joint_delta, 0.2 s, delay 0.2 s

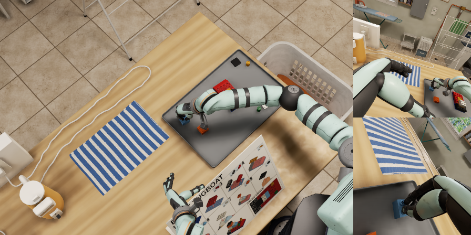R joints 67 50 -46 70 75 -73 49, 683 -271 39, 1 0 -100, 100 5 1, 1, tips 14 34 104, 18 48 105, 3 46 105. L joints 96 62 -51 95 119 -66 99, 547 45 362, -15 -84 -53, -98 6 19, 81, tips 13 10 103, 18 -89 104, 3 -90 105. Torso joints 227. Base. Camera 355 363 1701, 20 -35 -92, -94 -34 -8

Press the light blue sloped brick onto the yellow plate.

R504504501504506490502508t498491501i500499499m500503500 L501501500501500500501500i500500500m500500500 B500500500
